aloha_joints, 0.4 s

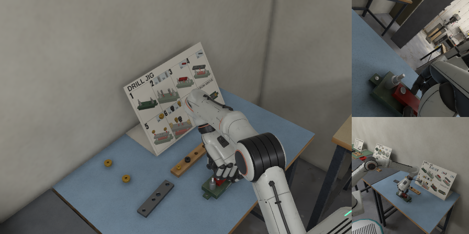R joints 8 46 69 -56 130 102, 586 -117 21, -9 17 -98, -94 -34 2, 16, tips 24 40 154, 25 91 156, 9 64 89, -15 61 79, -31 60 72. Torso joints 472. Base. Camera -98 388 1082, 67 -32 -67, -47 -88 -4
[0.144, 0.811, 1.197, -0.984, 2.273, 1.783, 0.12, 0.024, 0.040, 0.154, 0.025, 0.091, 0.156, 0.009, 0.064, 0.089, -0.015, 0.061, 0.079, -0.031, 0.060, 0.072, 0.472, 0.000, 0.000, 0.000]

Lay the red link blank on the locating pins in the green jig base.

[0.144, 0.811, 1.197, -0.983, 2.272, 1.784, 0.24, 0.022, 0.029, 0.157, 0.023, 0.105, 0.158, 0.009, 0.062, 0.098, -0.015, 0.059, 0.084, -0.031, 0.059, 0.077, 0.472, 0.000, 0.000, 0.000]
